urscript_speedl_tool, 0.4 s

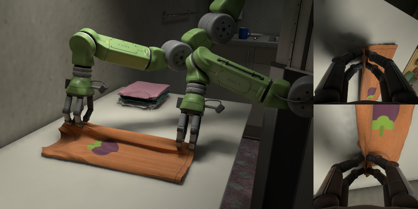R -246 372 877, -12 98 -18, -27 -21 -94, 1, tips 18 -9 144, 18 8 143, -18 8 143, -18 -9 143. L 93 391 776, -18 88 -44, -22 -47 -85, 0, tips 18 3 147, 18 -13 146, -18 -12 146, -18 5 147. Base. Camera 426, 1 33 94, 100 -2 0

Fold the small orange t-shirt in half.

speedl(in_tool([0.001, -0.035, 0.032, 0.00, 0.07, 0.04]), a=5) # right
rq_move(255) # right
set_thumb([0.001, 0.002, 0.000]) # right
set_index([0.000, 0.000, 0.000]) # right
set_middle([0.000, -0.003, -0.001]) # right
set_ring([0.000, 0.004, -0.002]) # right
speedl(in_tool([-0.001, -0.025, 0.004, 0.02, 0.04, 0.05]), a=5) # left
rq_move(255) # left
set_thumb([0.000, 0.000, 0.000]) # left
set_index([0.000, 0.000, 0.000]) # left
set_middle([0.000, 0.000, 0.000]) # left
set_ring([0.000, 0.000, 0.000]) # left
set_base([0.000, 0.000, 0.000])
